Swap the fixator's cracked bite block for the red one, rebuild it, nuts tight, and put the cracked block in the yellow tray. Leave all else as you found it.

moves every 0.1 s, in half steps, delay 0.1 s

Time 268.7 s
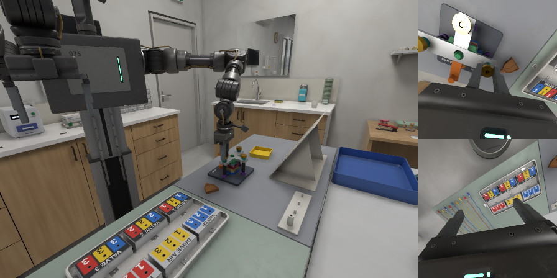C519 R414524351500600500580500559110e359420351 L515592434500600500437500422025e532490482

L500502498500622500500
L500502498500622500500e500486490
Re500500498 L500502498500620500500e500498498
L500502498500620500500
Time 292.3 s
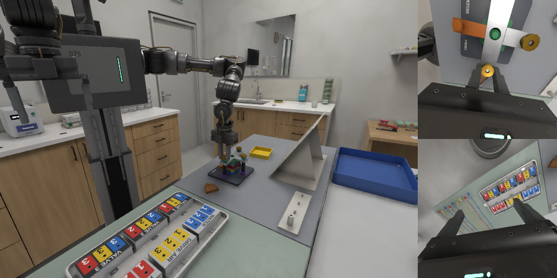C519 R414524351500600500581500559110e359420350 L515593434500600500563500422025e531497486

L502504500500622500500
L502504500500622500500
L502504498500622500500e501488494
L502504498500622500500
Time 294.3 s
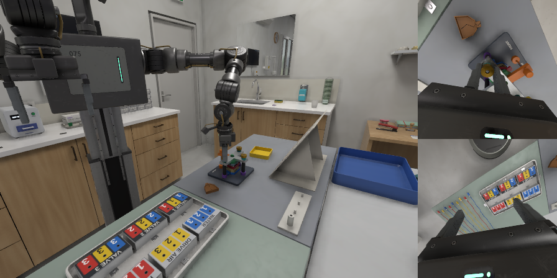C519 R414524351500600500581500559110e359420350 L515593434500600500502500600027e532488481

hold
hold
L500500500500502500515
hold
hold
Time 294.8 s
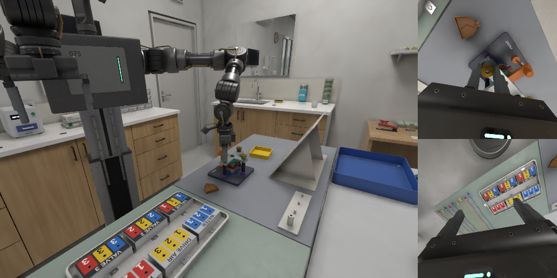C519 R414524351500600500581500559110e359420350 L515593434500600500503500600028e532488481

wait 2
L498500500
hold
L500492500
L500482500
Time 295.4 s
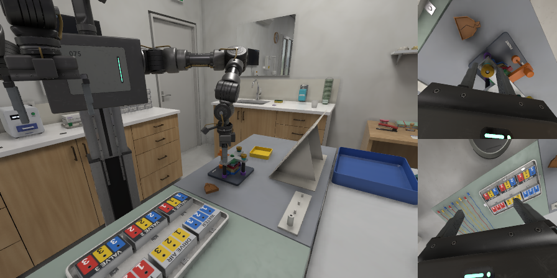C519 R414524351500600500581500559110e359420350 L515593434500600500503500600042e532488481

L500476500
L500476502500496500500
L503478507500478500500
L510480512500456500500
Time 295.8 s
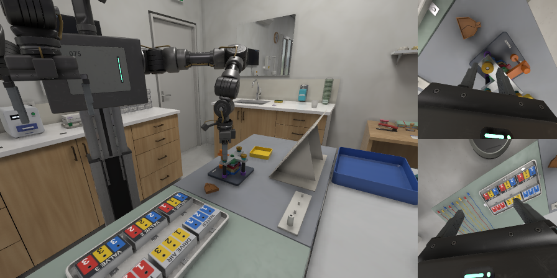C519 R414524351500600500581500559110e359420350 L515589434500600500501500600042e532486483

L518486522500430500500
L524490532500410500500
L530494541500400500500
Re500500500 L536496549500396500500e498500557
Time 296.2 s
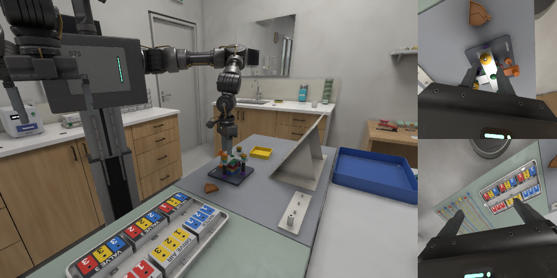C519 R414524351500600500581500559110e359420350 L519586440500600500449500586042e532486492

L538498551500398500500e495500558
L538498551500398500500e494504562
L538500551500398500500e493506560
L538502551500398500500e487504557
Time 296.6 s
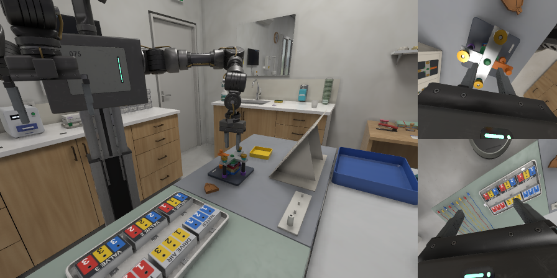C519 R414524351500600500581500559110e359420350 L527585450500600500404500529042e531487504

L535502547500398500500e491504549
L528502539500402500500e493506539
L521502527500420500500
L514502520502442500500
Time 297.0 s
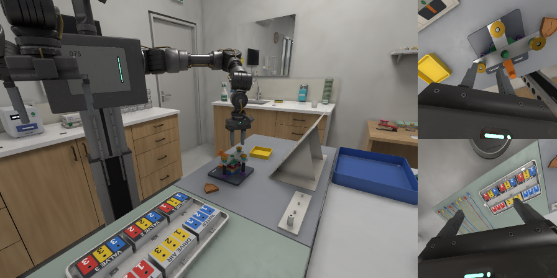C519 R414524351500600500581500559110e359420350 L534586459500600500409499459042e529488513

L508502510502466500500
L503500503500486498500
L502500500
L500500502500500500500
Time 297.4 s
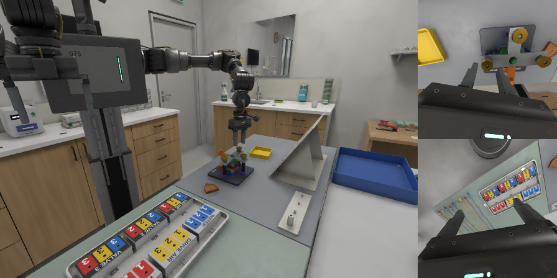C519 R414524351500600500581500559110e359420350 L535586461500600500420500440042e529488514

hold
hold
hold
L500508500
L498518500
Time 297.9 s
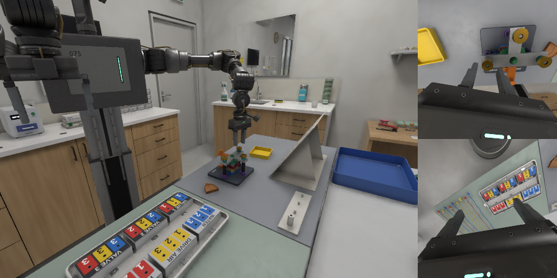C519 R414524351500600500581500559110e359420350 L535586461500600500420500440042e529488514

L498524502
L500524502
L500520500
L500516500500500500492
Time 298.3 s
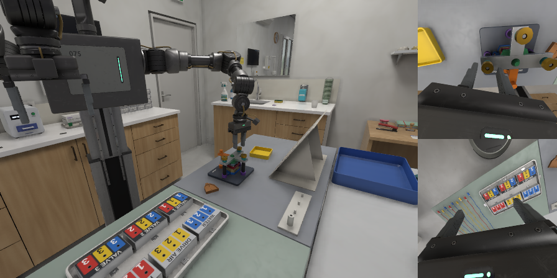C519 R414524351500600500580500559110e359420350 L535591462500600500420500441042e529490513

L500508500
L500504500500500500492
L498502500500500500492
hold
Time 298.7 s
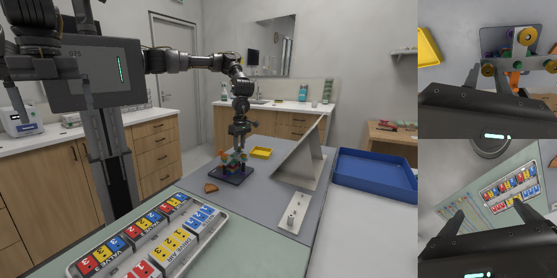C519 R414524351500600500581500559110e359420350 L535593462499600500420500440034e529491512

L500500500500500500492
L500498500500500500492
hold
L500498500500500500492
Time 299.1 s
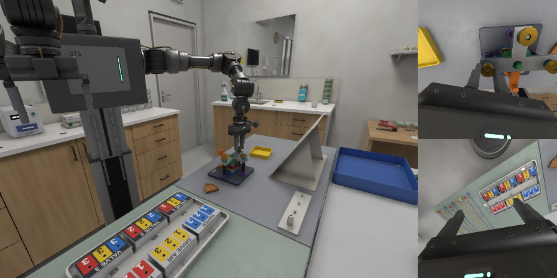C519 R414524351500600500581500559110e359420350 L535593462499600500420500441027e529491512

hold
hold
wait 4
L500496500498548500500
L500496500498598500500e500494500
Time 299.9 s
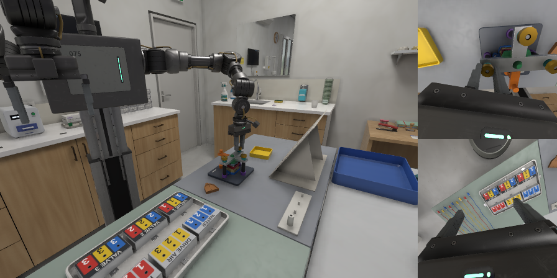C519 R414524351500600500581500559110e359420350 L535593461500600500413500451026e529491512

L500498500500622500500
L500498500500626500500
L500498500500628500500
L500498500500626500500
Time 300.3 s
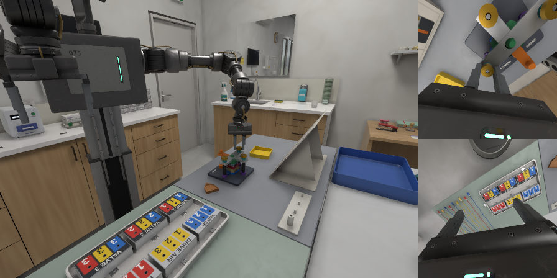C519 R414524351500600500581500559110e359420350 L535593461500600500403500525027e529490512

L500500500500626500500
L498500500500620500500
L498500500500578500500
L498500502500532500492
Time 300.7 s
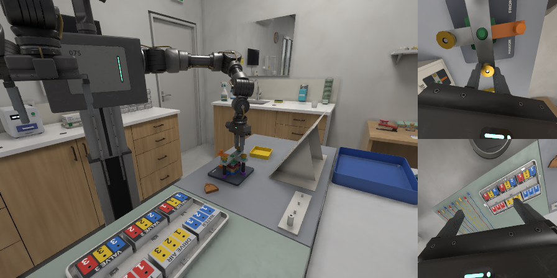C519 R414524351500600500580500559110e359420350 L535593461500600500458500591026e529489511

hold
hold
L500500502500500500492
hold
hold
L500500502500500500517
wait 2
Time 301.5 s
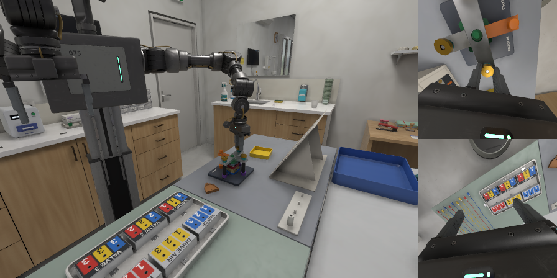C519 R414524351500600500581500559110e359420350 L535593461500600500460500592028e529489512

hold
L500498498
hold
L500494498
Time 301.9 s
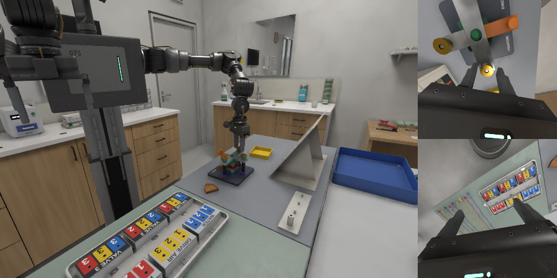C519 R414524351500600500580500559110e359420350 L535593462500600500460500592042e529489512

L498488500
L498482500
L500478500
L497478495500490500500
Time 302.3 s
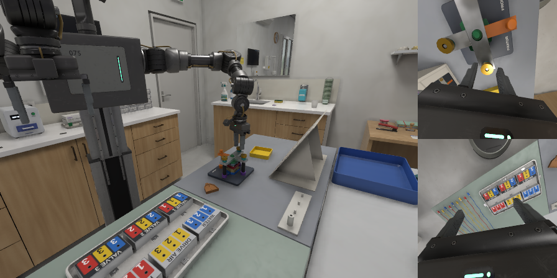C519 R414524351500600500581500559110e359420350 L535590462500600500460500591042e529488513

L489482485500470500500
L477486472500446500500
L467490456500424500500
L454494439500410500500e514498440
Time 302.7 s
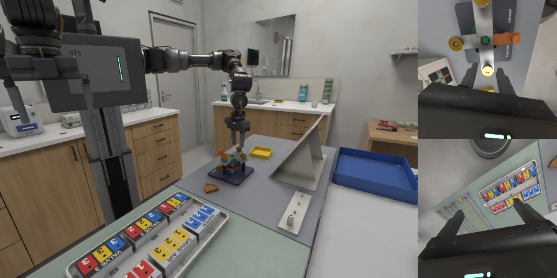C519 R414524351500600500581500559110e359420350 L532587457500600500436500577042e529488511

L444496422500404500500e514498419
L440496419500404500500e511500414
L446498429500404502500e506504426
L459498446500416500500
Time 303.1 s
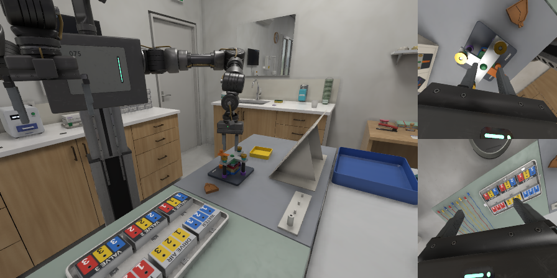C519 R414524351500600500581500559110e359420350 L521586442500600500402500520042e532488496

L469500462500436500500
L481500477500458500500
L490502490500478500500
L495500495500490500500
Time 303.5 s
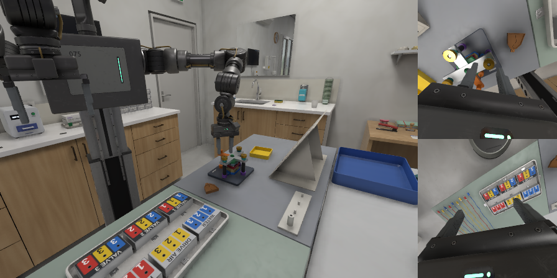C519 R414524351500600500580500559110e359420351 L515586435500600500403500477042e532489485

L498500498
hold
L500500500
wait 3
L500508500
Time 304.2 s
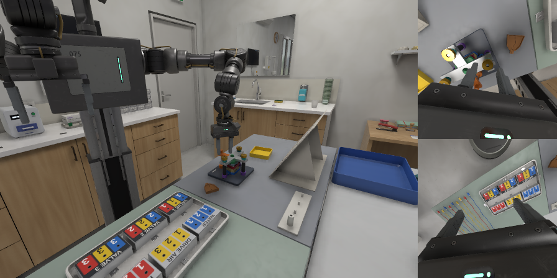C519 R414524351500600500581500559110e359420351 L515586434500600500403500476042e532489485

L500518500
L500524500
L500524500
L500520500
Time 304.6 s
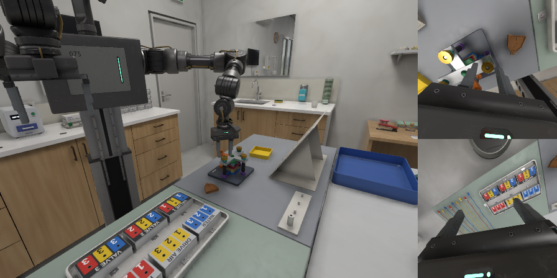C519 R414524351500600500581500559110e359420351 L515590434500600501403500476042e532492484

L498516500498500500492
L498510500
L500504500500500500492
L500502500500500500492
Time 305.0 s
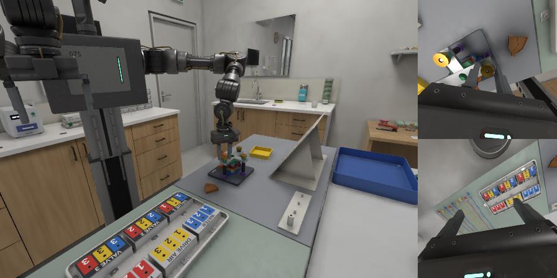C519 R414524351500600500581500559110e359420351 L515593434500600500403500476034e532493484

hold
L500500500500500500492
hold
L500500500500500500492
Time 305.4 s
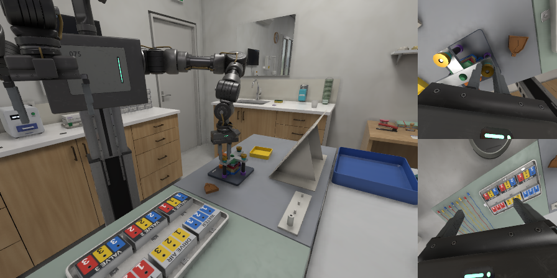C519 R414524351500600500581500559110e359420351 L515593434500600500403500476025e532493484

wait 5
L500502500
hold
hold
L500502500500550500500
L500502500500600500500e500490492
L500502502500628500500
L500500500500628500500
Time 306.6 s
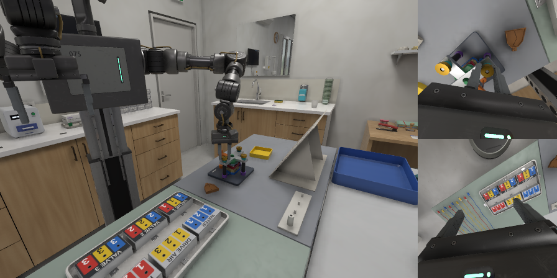C519 R414524351500600500581500559110e359420351 L515593434500600500402500519028e532492483

L500500500500626500500
L500500500500628500500e499486487
L500500500500628500500
L500500500500620500500
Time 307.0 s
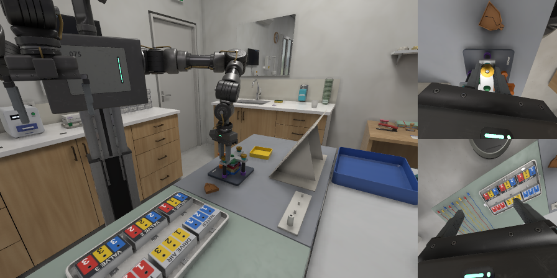C519 R414524351500600500581500559110e359420350 L515593434500600500454500589027e532490482

L500500500500576500500
L500498500500532500500
hold
hold
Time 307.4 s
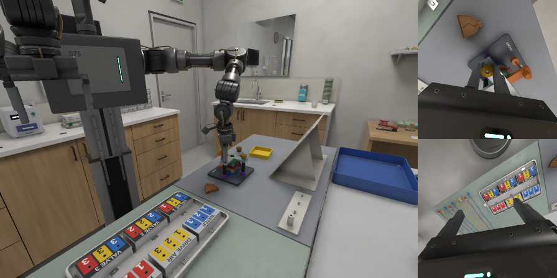C519 R414524351500600500581500559110e359420350 L515593434500600500497500600027e532489482

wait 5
L498496500500502500516
hold
hold
hold
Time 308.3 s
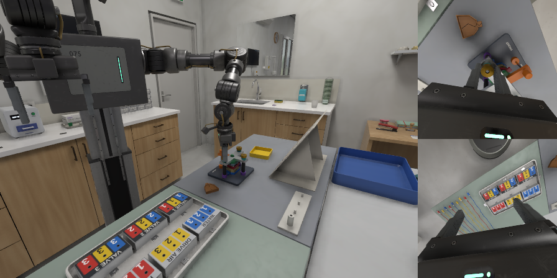C519 R414524351500600500581500559110e359420350 L515593434500600500498500600042e532489482

hold
hold
L500498500
L500490500
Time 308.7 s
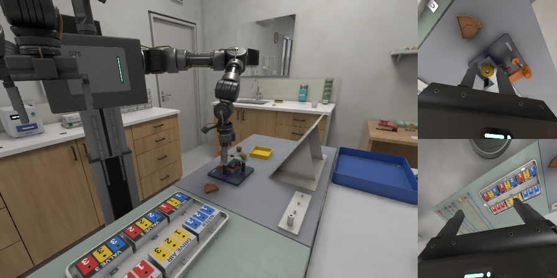C519 R414524351500600500581500559110e359420350 L515593434500600500498500600043e532489482

L500480500
L500476502
L497478497500496500537
L490484492500492500500
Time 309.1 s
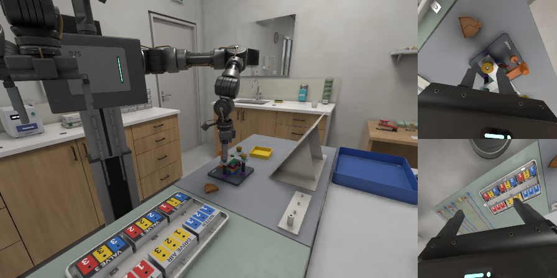C519 R414524351500600500581500559110e359420350 L515588434500600500497500600043e532487483

L482492482500486500500
L471502473500478500500
L459518462502474500500
L449534454502474500500
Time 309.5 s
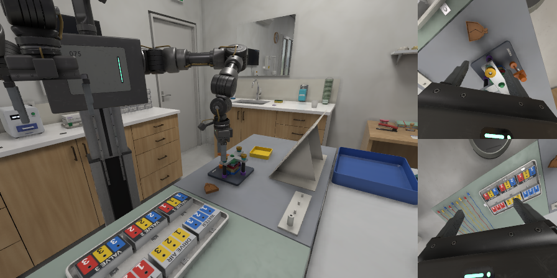C519 R414524351500600500581500559110e359420350 L509589429500600500483500599080e531488475

L449548452500474500500e484534425
L454556457498474500500e482542434
L464558467498478500500e483544449
L474558478500482500500
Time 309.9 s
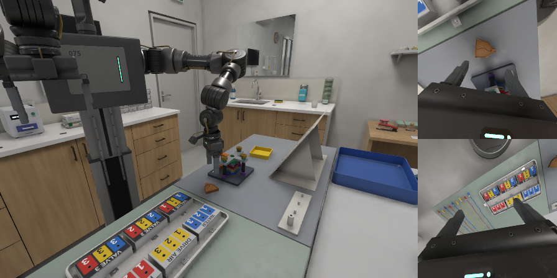C519 R414524351500600500581500559110e359420350 L500599421500600500467500595080e529493464

L485548486500488500500
L492534492
L497520495
L498512498
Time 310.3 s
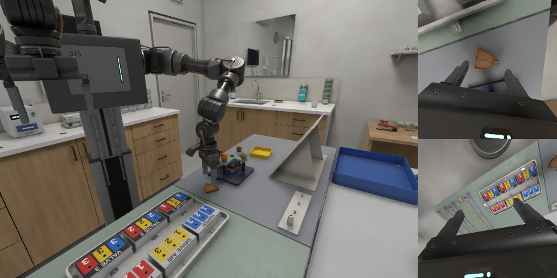C519 R414524351500600500580500559110e359420350 L497608418500600501461499592080e526502458

L498506500
hold
hold
hold
L500514500500498500500
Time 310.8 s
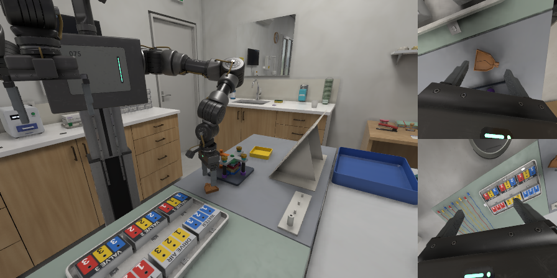C519 R414524351500600500581500559110e359420350 L497609418500600500461500592080e525503457

L500530500
L500540500
L502538500
L500530500
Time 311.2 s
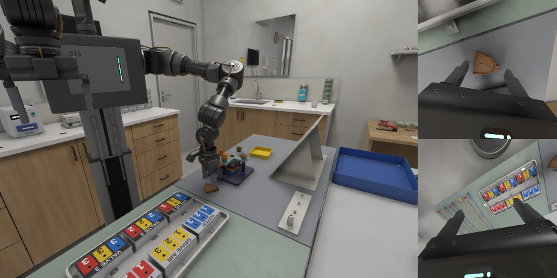C519 R414524351500600500581500559110e359420350 L497615418500600500460500592080e524507457

L500520500500500500495
L500510500
L500504500
L500500500500500500495
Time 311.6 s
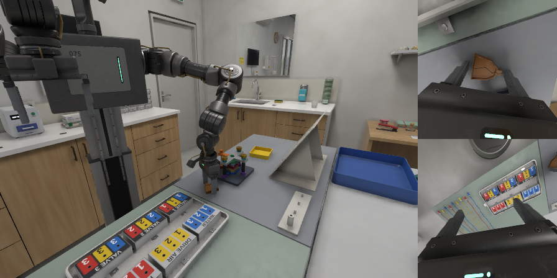C519 R414524351500600500581500559110e359420350 L497619418500600501460499592075e523509456

hold
L500500500500500500495
hold
L498500500500500500495
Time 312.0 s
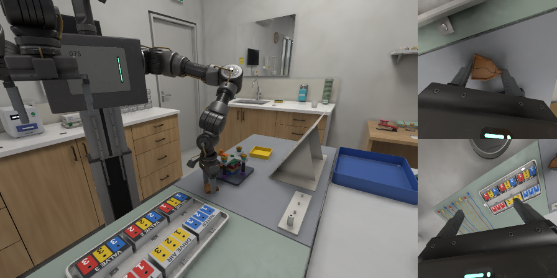C519 R414524351500600500581500559110e359420350 L497619418500600501460499592064e523510456

hold
hold
hold
L500500500500500500495
hold
L500500502
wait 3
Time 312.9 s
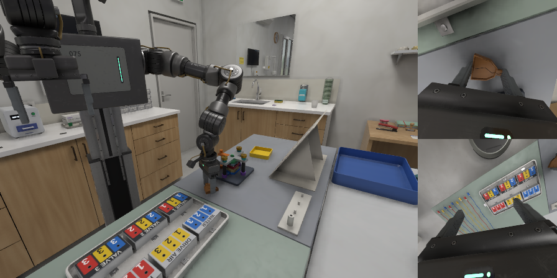C519 R414524351500600500581500559110e359420350 L497619418500600501460499592062e523510456

L500492500
L502482500500496500500
L512464501498478500500
L524448501500452500500
L544432504500422500500
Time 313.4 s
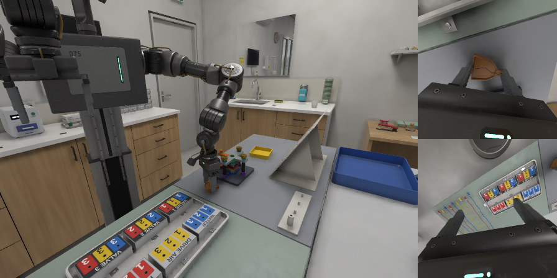C519 R414524351500600500581500559110e359420350 L498615418500600500455500589062e525507458

L562422506500400500500e521452544
L581420512500390500500e521448552
L595420517500388500500
L600432522502388500500
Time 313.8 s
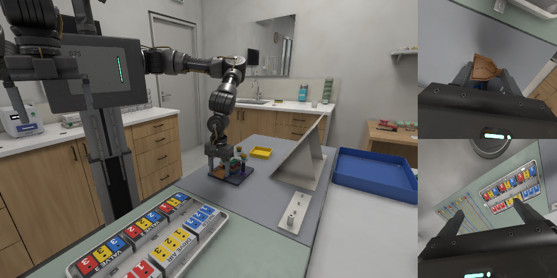C519 R414524351500600500581500559110e359420350 L513598420500600500406500533062e530496471

L601444527502388500500
L599460532500388498500
L596472538500388498500
L592488545500390498500
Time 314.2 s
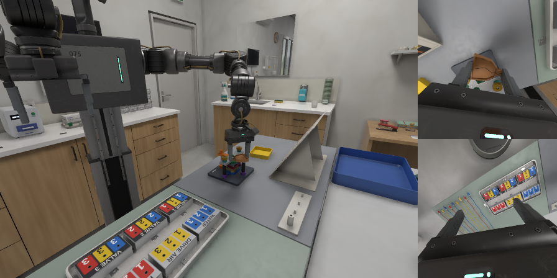C519 R414524351500600500581500559110e359420350 L531588424499600500407499463062e531492479

L589498553500390500500e501500539
L585506560500388500500
L578512565500388498500
L570520573502390498500
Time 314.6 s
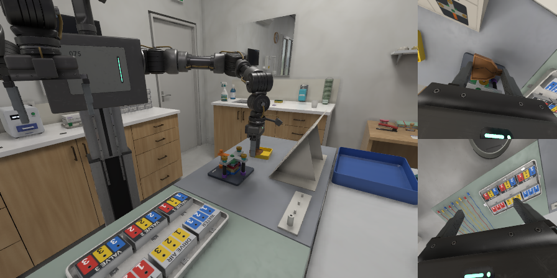C519 R414524351500600500581500559110e359420350 L552587437499600499472499404062e532494489

L565522578500390500500
L558526587500388500500
L552530589500388498500
L545532594500388498500
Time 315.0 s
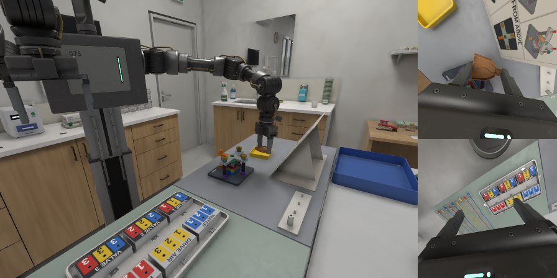C519 R414524351500600500581500559110e359420350 L565592454499600500550500413062e531498498

L536532596500388500500
L529534599500388500500
L525534600500388500500
L518532602500388500500e490510545
